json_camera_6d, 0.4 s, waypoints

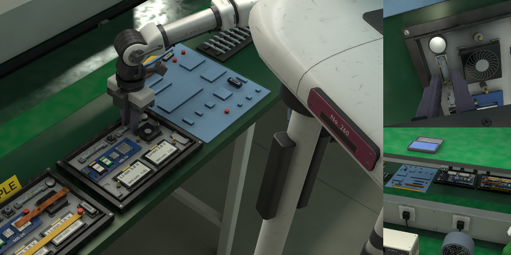R -150 -11 1521, -8 74 67, 77 47 -43, 17. Base. Camera 1040, 7 -74 -67
{"arm": {"position": [-0.150, -0.011, 1.521], "rotation": [0.630, -0.483, 0.608, 0.772, 0.470, -0.427], "gripper": 0.017}, "base": [0.000, 0.000, 0.000]}

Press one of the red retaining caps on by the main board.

{"arm": {"position": [-0.149, -0.020, 1.512], "rotation": [0.630, -0.482, 0.608, 0.772, 0.471, -0.427], "gripper": 0.017}, "base": [0.000, 0.000, 0.000]}
